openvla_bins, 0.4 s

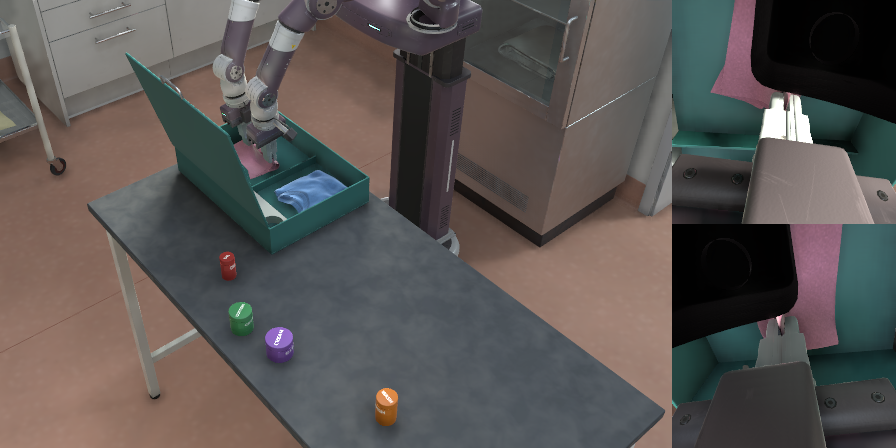R -240 -234 2176, 16 74 65, -77 51 -38, 4. L -177 -182 2118, 2 63 77, 77 -50 39, 4. Base. Camera 1317, 0 -75 -66

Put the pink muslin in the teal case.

127 130 129 128 128 128 0 127 130 129 126 127 129 0 128 128 128
